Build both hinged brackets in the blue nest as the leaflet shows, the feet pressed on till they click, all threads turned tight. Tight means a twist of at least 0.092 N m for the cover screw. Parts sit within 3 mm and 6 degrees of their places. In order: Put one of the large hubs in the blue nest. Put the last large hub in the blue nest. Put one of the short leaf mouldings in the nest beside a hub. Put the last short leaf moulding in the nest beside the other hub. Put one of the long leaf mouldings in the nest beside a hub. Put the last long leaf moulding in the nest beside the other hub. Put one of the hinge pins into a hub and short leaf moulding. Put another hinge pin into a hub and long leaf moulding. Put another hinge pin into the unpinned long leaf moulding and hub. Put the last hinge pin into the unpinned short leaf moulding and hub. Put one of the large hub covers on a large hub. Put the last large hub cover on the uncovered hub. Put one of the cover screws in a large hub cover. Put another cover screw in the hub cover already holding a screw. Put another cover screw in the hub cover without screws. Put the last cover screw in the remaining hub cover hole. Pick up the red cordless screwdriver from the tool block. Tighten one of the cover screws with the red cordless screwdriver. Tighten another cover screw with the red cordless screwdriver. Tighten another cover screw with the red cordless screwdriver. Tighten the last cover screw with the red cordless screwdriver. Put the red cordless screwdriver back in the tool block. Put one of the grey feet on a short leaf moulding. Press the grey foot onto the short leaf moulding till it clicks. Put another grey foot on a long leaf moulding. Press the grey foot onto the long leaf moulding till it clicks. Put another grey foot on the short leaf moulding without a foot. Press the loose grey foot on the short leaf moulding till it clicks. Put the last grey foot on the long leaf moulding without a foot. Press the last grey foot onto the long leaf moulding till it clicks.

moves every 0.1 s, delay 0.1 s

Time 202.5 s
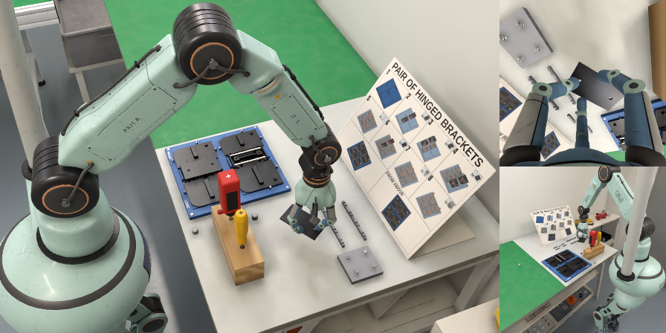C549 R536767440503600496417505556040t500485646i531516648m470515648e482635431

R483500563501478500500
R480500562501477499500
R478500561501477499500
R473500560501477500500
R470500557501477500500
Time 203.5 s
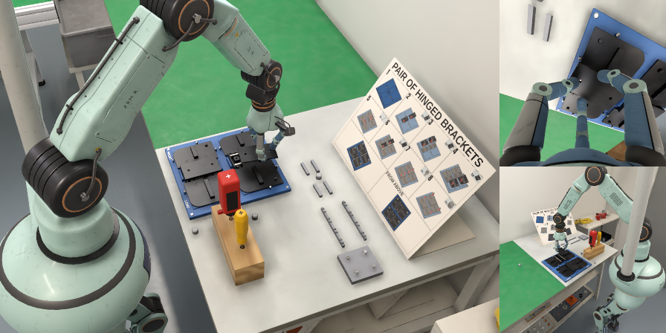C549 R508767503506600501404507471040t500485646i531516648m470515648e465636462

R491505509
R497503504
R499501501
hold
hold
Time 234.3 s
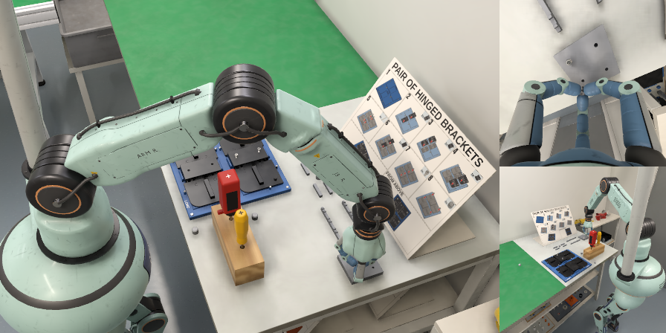C549 R560776412501600500577500436006t500488632i509505632m491505632e496653414

R470482528500493500500
R461491537500487500500
R455496543500481501500
R452499546500480501500
R451500547500481501500
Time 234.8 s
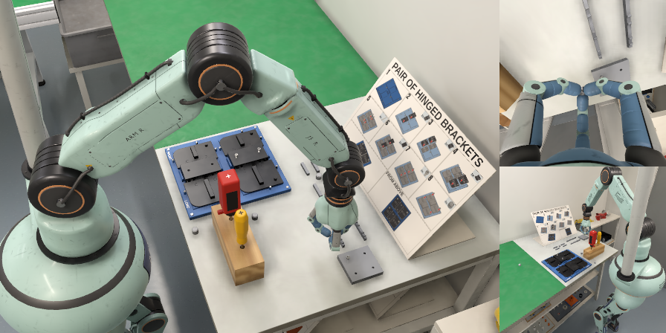C549 R541767430501600500589499454006t500488632i509505632m491505632e484636425

R449500548500482501500
R450500547500483501500
R450500548500483501500
R450500548500483501500
R451500547501483501500
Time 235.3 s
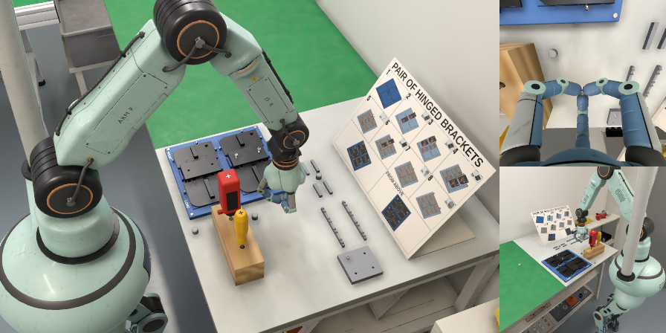C549 R517767454501600500599499483006t500488632i509505632m491505632e474629437

R452500547501483501500
R450501548500481501500
R452501546500480501500
R456501542501480501500
R462501538501482501500
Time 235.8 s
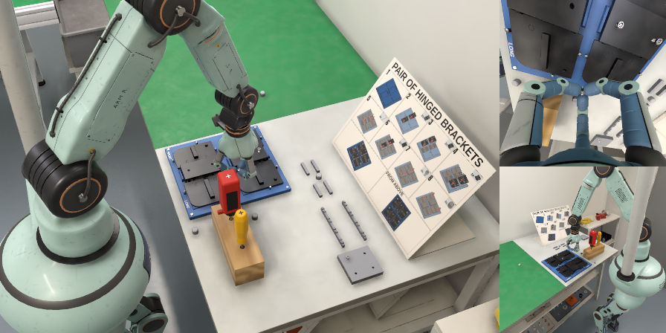C549 R490767479500600499598500517006t500488632i509505632m491505632e462626452

R467504533501489501500t500502500m501499500
R473507527
R484511517
R494512506
R499508501
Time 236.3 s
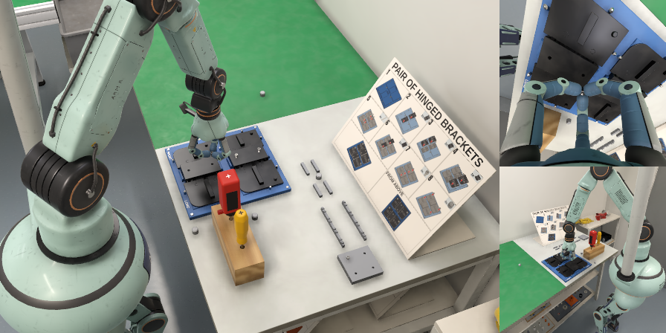C549 R474770495500600500594500534006t500489632i509505632m490505632e454628463

hold
hold
Rt500501499i499499500
hold
hold
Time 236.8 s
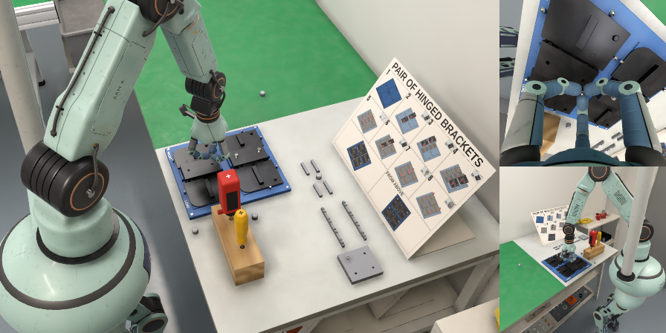C549 R474772495500600500594500534006t500489632i509505632m490505632e455630464

hold
R501506500498500500500
R501512500497500500500
R501513500
R501509500
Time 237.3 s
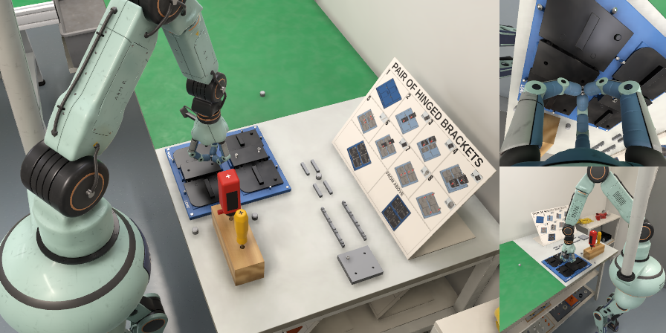C549 R474774495499600498594501534006t500489632i509505632m490505632e456632466

R500507500
R500507500
hold
R500501500
hold
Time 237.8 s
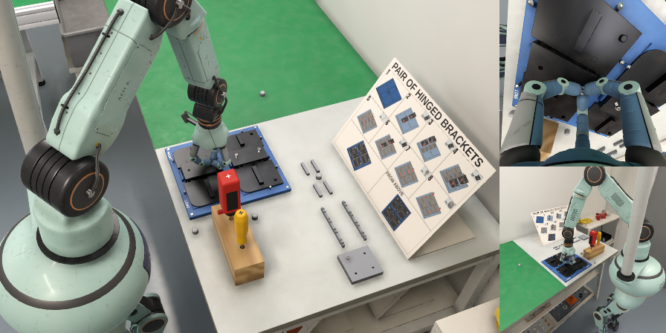C549 R474778495499600498594501534006t500489632i509505632m490505632e458635468

hold
R500501500t500501499i499499499
Rt500499500i499500500m501500500
Rt500498500i502501500m498501500
Rt500497500i503502500m497502500
hold
Ri502501500
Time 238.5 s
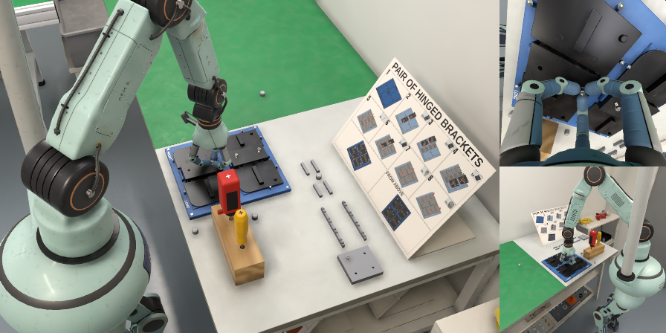C549 R474779495500600498594501534012t500486632i512507632m488507632e458635468

hold
Ri501501500
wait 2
R500493500
R500485500
R501477498
R505473495
